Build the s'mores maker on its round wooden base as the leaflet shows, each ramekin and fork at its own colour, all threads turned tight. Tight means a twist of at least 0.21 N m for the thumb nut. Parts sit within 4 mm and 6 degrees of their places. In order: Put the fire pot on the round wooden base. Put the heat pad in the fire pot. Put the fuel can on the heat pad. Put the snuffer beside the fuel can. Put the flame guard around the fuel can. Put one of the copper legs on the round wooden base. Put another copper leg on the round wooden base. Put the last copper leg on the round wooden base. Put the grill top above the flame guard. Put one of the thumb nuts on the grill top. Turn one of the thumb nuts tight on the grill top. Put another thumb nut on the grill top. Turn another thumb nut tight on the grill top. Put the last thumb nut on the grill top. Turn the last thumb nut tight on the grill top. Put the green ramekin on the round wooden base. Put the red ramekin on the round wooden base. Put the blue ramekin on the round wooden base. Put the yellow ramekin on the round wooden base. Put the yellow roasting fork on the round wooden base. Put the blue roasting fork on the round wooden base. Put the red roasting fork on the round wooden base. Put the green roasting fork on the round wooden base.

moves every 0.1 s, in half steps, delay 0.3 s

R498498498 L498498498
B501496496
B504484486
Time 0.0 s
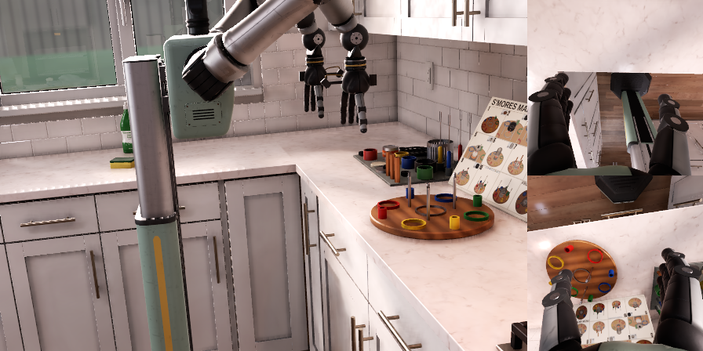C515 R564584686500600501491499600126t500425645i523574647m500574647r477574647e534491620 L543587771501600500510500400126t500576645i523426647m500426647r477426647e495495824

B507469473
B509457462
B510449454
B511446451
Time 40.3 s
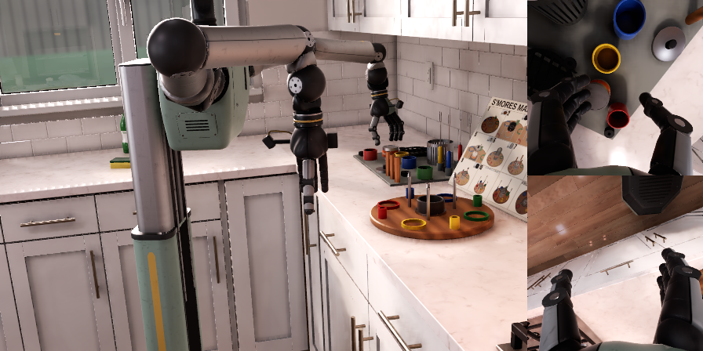C515 R523598562500600500515500599126t500425645i523574647m500574647r477574647e465517518 L608623807513598487422502437073t500546645i523456646m500456647r477456647e532537787

Le511502490
hold
hold
L496498499
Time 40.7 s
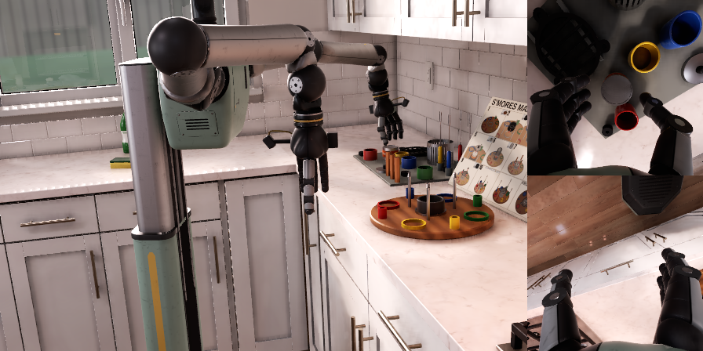C515 R523598562500600500515500599126t500425645i523574647m500574647r477574647e465517518 L612625816518598491447502415073t500546645i523456646m500456647r477456647e537539782

hold
L495498497
hold
hold
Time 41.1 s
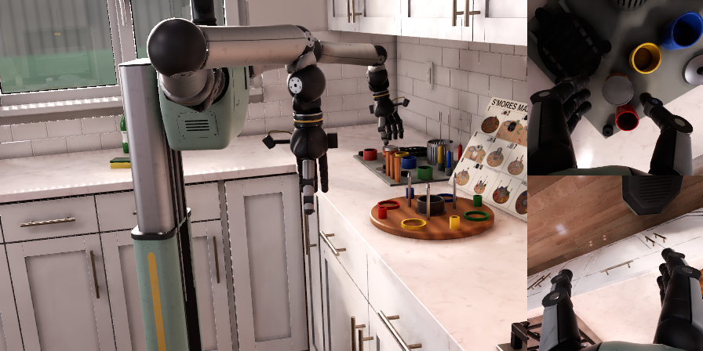C515 R523598562500600500515500599126t500425645i523574647m500574647r477574647e465517518 L612625816518598491447502415073t500546645i523456646m500456647r477456647e537540783

hold
L495512495
L494528492
L493534494500498500500
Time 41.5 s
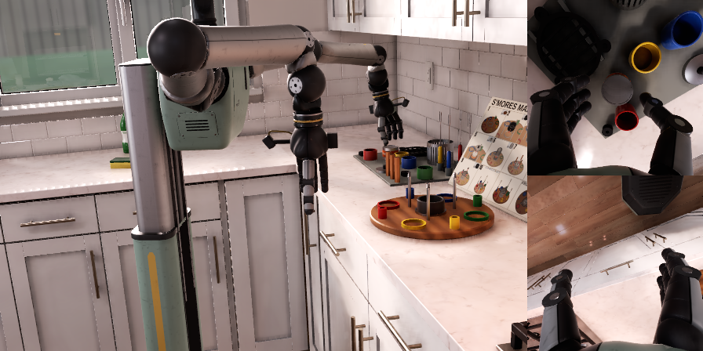C515 R523598562500600500515500599126t500425645i523574647m500574647r477574647e465517518 L612625816518598491447502415073t500546645i523456646m500456647r477456647e536539783

L495530497
L497518497
hold
hold
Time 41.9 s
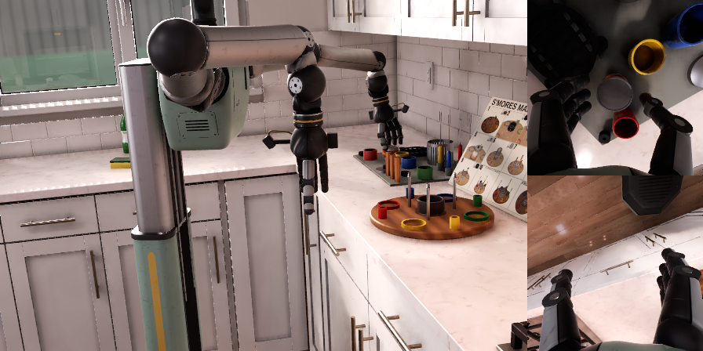C515 R523598562500600500515500599126t500425645i523574647m500574647r477574647e465517518 L611631815518598491448502415073t500546645i523456646m500456647r477456647e535542784

L496496499
Lt500498500i500502500m500502500r500502500
Lt500495500i500506500m500505500r500505500
Lt500491500i500509500m500509500r500509500
Lt500489500i500511500m500511500r500511500
Lt500492500i500506500m500506500r500506500
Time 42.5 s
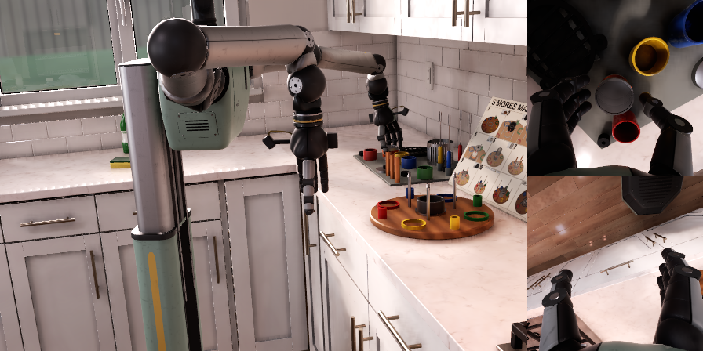C515 R523598562500600500515500599126t500425645i523574647m500574647r477574647e465517518 L611632815518598491448502415072t500546645i523456646m500456647r477456647e535543784

Lt500496500i500502500m500502500r500502500
Lt500493499i500502500m500503500r500502500
Lt500488497i500505499m500506499r500505499
Lm500507499
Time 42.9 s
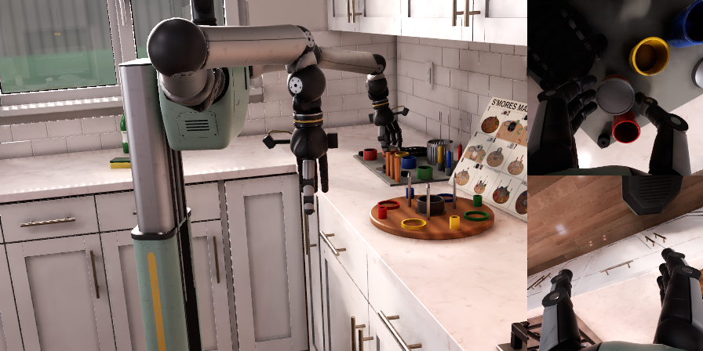C515 R523598562500600500515500599126t500425645i523574647m500574647r477574647e465517518 L611632815518598491448502415054t500537645i523466646m500465647r477466647e536543784

Lt500488497i500507499m500511498r500507499
Lt500489498m500514498r500506499
Li500505500m500515498
Lt500488498
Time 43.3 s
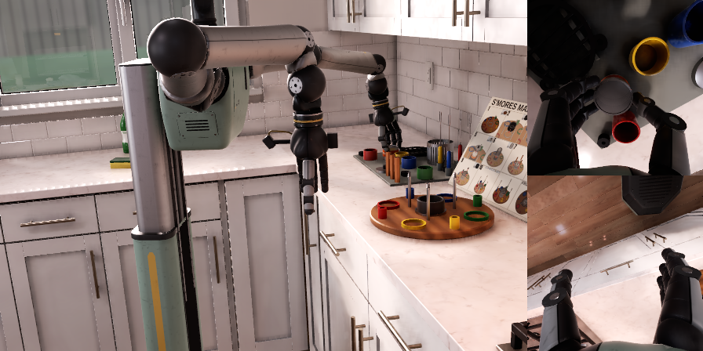C515 R523598562500600500515500599126t500425645i523574647m500574647r477574647e465517518 L611632815518598491448502415051t500533644i523470646m500463647r477469646e536543784

hold
hold
hold
L497496497
hold
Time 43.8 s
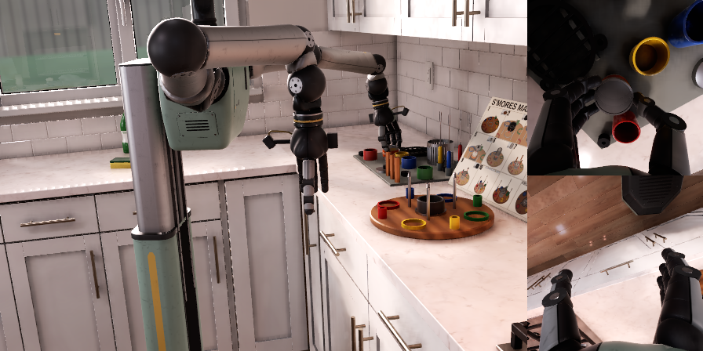C515 R523598562500600500515500599126t500425645i523574647m500574647r477574647e465517518 L611632815518598491448502415051t500533644i523472646m500465647r477471646e535543784

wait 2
L484474481501522498500
L472450466501544498500
L461436453501560496500
L454440440499572498500
L452452430499582498500e466472520
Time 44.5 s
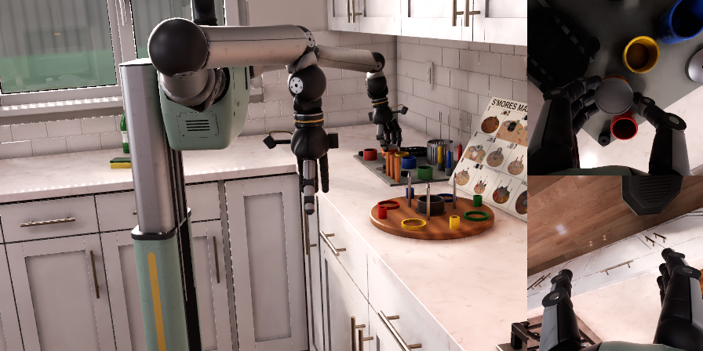C515 R523598562500600500515500599126t500425645i523574647m500574647r477574647e465517518 L610629812518598490438503421051t500533644i523472646m500465647r477471646e533542786

L455466420498586499500
L456476414498588499500
L461482413498588499500
L462488416498586501500
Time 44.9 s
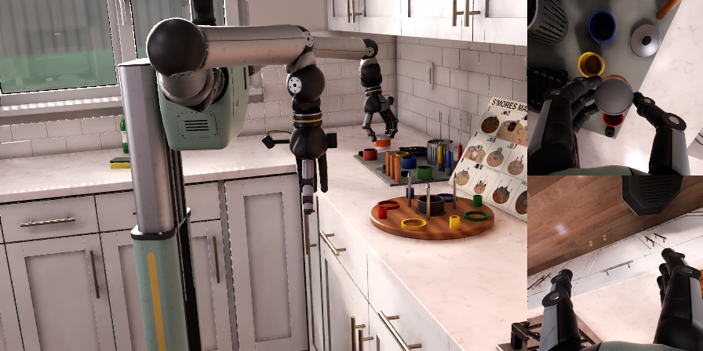C515 R523598562500600500515500599126t500425645i523574647m500574647r477574647e465517518 L600618799512598481406505466051t500533644i523472646m500465647r477471646e522535793

L465492412498588501500
L471496414499586502500e530474479
L475496415499586502500e539464471
L479494414500588500500e544472466
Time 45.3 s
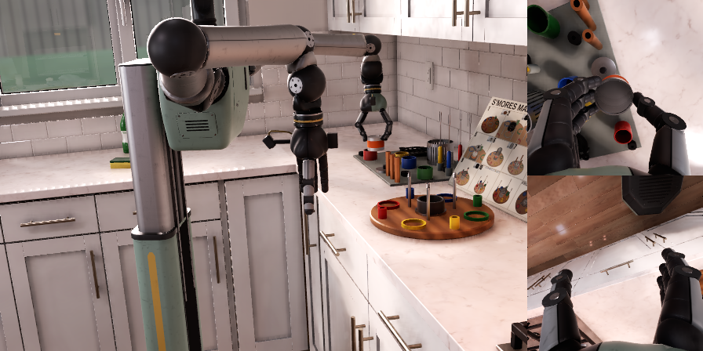C515 R523598562500600500515500599126t500425645i523574647m500574647r477574647e465517518 L592615780498597478405505532051t500533644i523472646m500465647r477471646e521533794

L484494417500586500500e547474461
L493492416499586502500e555460448
L500492419500584500500e557460440
L506492421500584500500e556466434
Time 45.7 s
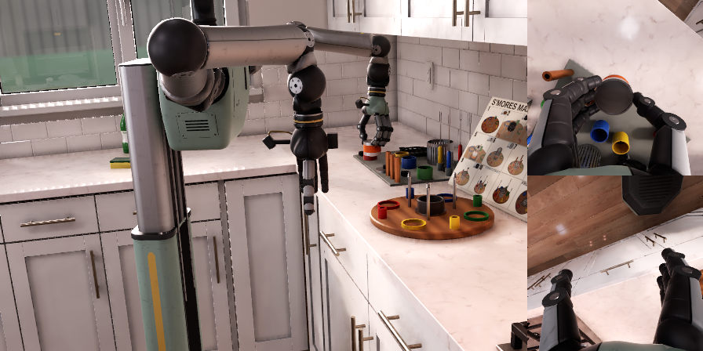C515 R523599562500600500515500599126t500425645i523574647m500574647r477574647e465517518 L587615762484598485446504584051t500533644i523472646m500465647r477471646e527527789

L509492420498584499500e556470430
L513492417498586499500
L514494421500584500500
L516496422501584498500
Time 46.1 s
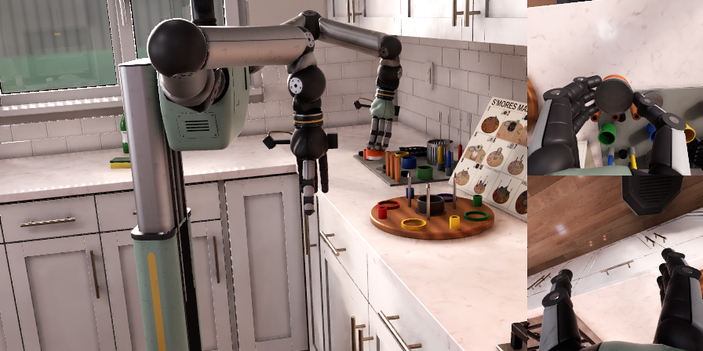C515 R523598562500600500515500599126t500425645i523574647m500574647r477574647e465517518 L587614744478598498509504600051t500533644i523472646m500465647r477471646e539519777

L517496420499584498500
L517494420498586499500e531476419
L518494422498586499500e527476420
L518496424499584498500e521480427
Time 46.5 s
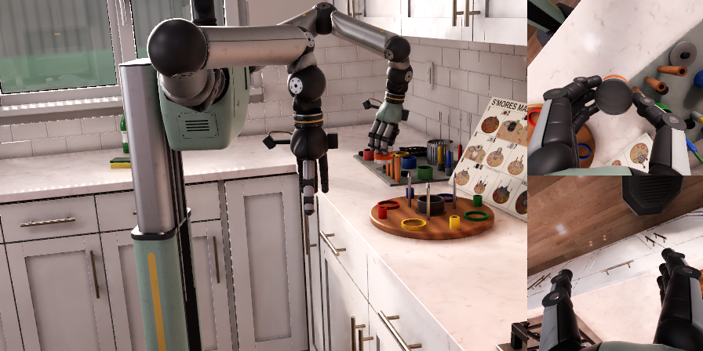C515 R523599562500600500515500599126t500425645i523574647m500574647r477574647e465517518 L591613726482598512567503574051t500533644i523472646m500465647r477471646e549514761

L518498422499586498500e518488432
L517498426498584499500e514494440
L518500424498588499500
L520500425498586499500
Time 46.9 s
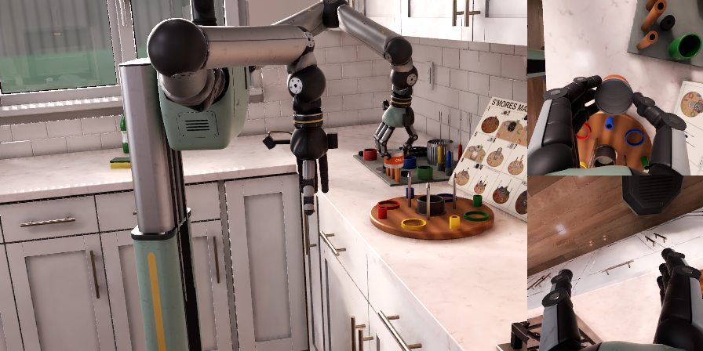C515 R523599562500600500515500599126t500425645i523574647m500574647r477574647e465517518 L596612709493598520598503517051t500533644i523472646m500465647r477471646e555509744

L518500424498586499500
L518500424496586499500e508506463
L516502424496586499500e510514470
L516504424498588499500e509514467
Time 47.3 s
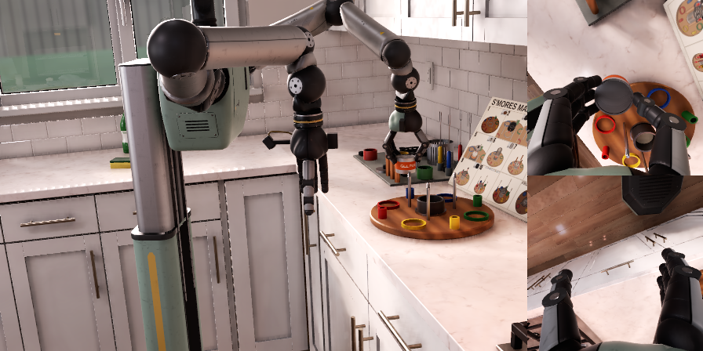C515 R523599562500600500515500599126t500425645i523574647m500574647r477574647e465517518 L601613691507598520588504453051t500533644i523472646m500465647r477471646e557507731

L516504424498588499500e505510464
L511506424498586499500e507518473
L510506424498586499500e507516473
L503508424498586499500
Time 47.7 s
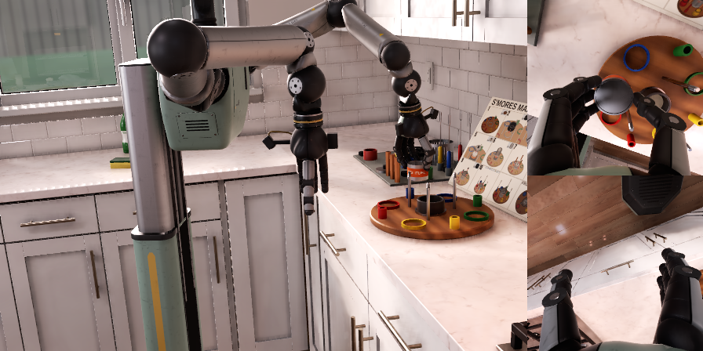C515 R523599562500600500515500599126t500425645i523574647m500574647r477574647e465517518 L605614673517598511540503408051t500533644i523472646m500465647r477471646e559508723

L497508431498580499500
L493510440498568499500
L493508455498550499500
L494504476498528499500
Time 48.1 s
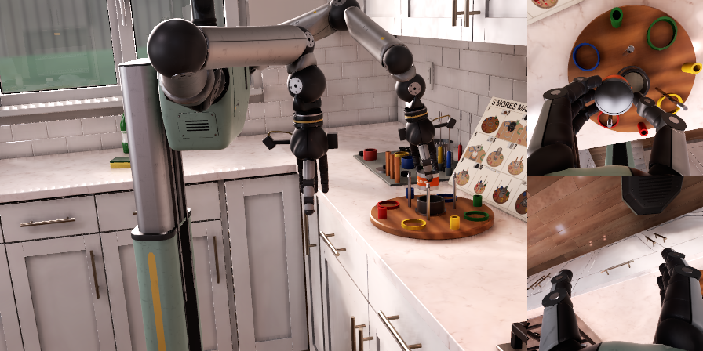C515 R523599562500600500515500599126t500425645i523574647m500574647r477574647e465517518 L607616656520598498476503403051t500533644i523472646m500465647r477471646e560510716

L497500495
L497498503
hold
hold
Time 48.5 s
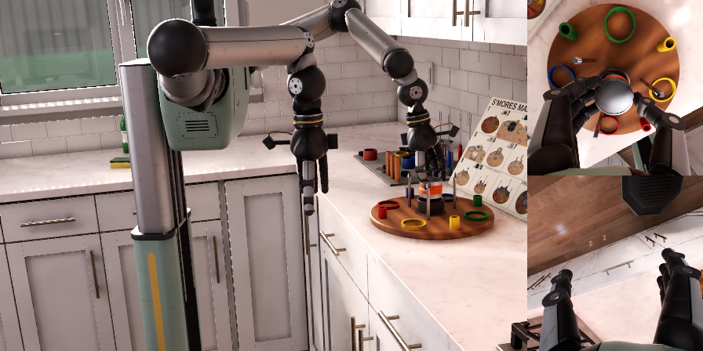C515 R523599561500600500515500599126t500425645i523574647m500574647r477574647e465517518 L606618647518598491447502415051t500533644i523472646m500465647r477471646e559511711

hold
L499498504
L500498506
Lt500488498i500504498r500503500
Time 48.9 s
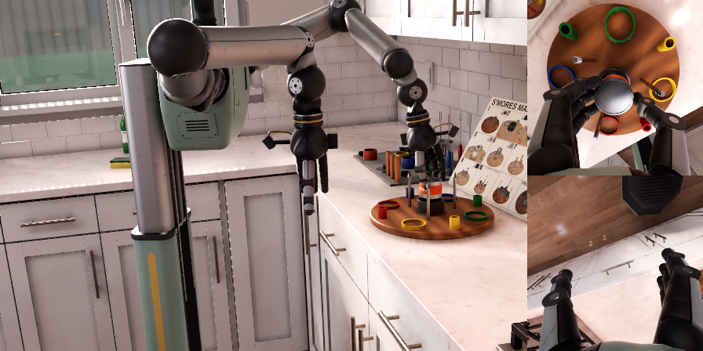C515 R523599562500600500515500599126t500425645i523574647m500574647r477574647e465517518 L606618647518598491447502415051t500533644i523472646m500465647r477471646e560511711

hold
hold
L497502503
L497506505e506516502
